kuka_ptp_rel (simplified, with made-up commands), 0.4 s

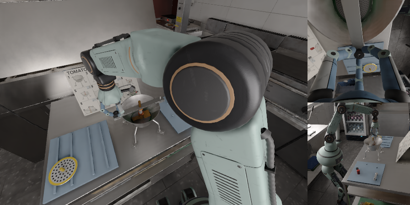R joints -30 18 84 -5 70 -120, 437 250 211, -1 0 -100, -88 47 1, 21, tips 0 -17 146, 16 7 146, -18 12 146. Torso joints 243. Base. Camera 52 186 632, 67 -20 -71, -29 -96 0

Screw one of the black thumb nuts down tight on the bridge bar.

PTP_REL {A1 0.00, A2 0.08, A3 -0.08, A4 -0.06, A5 0.03, A6 48.27}
GRIP(5.5)
SET_thumb({thumb_x 0.0, thumb_y 5.0, thumb_z -3.4})
SET_index({index_x -8.2, index_y -2.8, index_z -5.8})
SET_middle({middle_x 5.2, middle_y -5.2, middle_z -4.9})
